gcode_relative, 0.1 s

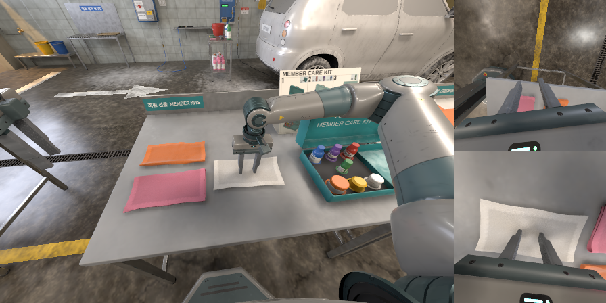R 502 -136 866, 1 0 -100, 3 100 0, 46. L 478 448 1041, 0 0 -100, 96 26 0, 46. Base. Head -7 45. Camera 135 -8 1349, 70 -9 -71, -12 -99 0

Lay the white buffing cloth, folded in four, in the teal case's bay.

T1 G91 G1 X-0.3 Y0.1 Z-0.8 A0.0 B0.0 C0.0 S40.0
